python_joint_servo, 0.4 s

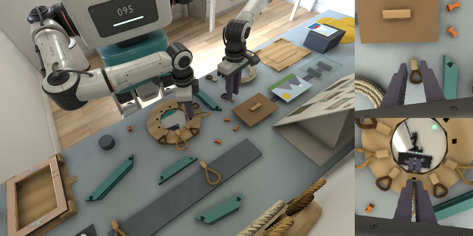R joints 83 -1 -93 92 -99 84 -150, 366 100 852, 3 6 -100, -90 45 0, 7. L joints 83 73 -96 131 -104 81 75, 351 298 848, 8 3 -100, 28 -96 0, 27. Torso joints 342. Base. Camera 786 -62 1420, -59 15 -79, 39 92 -11
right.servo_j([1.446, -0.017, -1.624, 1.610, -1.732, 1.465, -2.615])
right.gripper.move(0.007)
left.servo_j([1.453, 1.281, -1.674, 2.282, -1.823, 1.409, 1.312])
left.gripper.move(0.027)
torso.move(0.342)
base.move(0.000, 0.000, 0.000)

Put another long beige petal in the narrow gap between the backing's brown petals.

right.servo_j([1.437, -0.022, -1.634, 1.604, -1.742, 1.458, -2.614])
right.gripper.move(0.006)
left.servo_j([1.453, 1.279, -1.673, 2.283, -1.824, 1.411, 1.311])
